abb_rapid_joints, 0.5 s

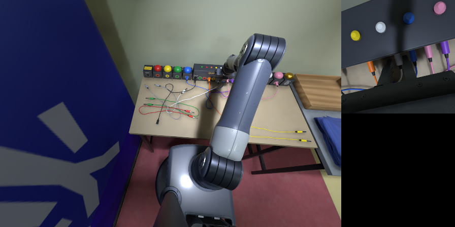R joints 14 60 67 9 35 -21, 670 -130 45, 33 1 -95, 2 -100 -1, 22. Torso joints 498. Base. Head 5 62. Camera 6 159 729, 47 4 -88, 9 -100 0
MoveAbsJ [13.9,60.4,66.6,9.1,34.9,-21.4], vmax, fine, tool0;
g_MoveTo 22.1;
Set_torso [498.0];
Set_base [0.0,0.0,0.0];
Set_head [5.0,61.9];

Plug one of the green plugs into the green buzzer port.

MoveAbsJ [9.8,51.3,77.4,15.1,35.1,-37.4], vmax, fine, tool0;
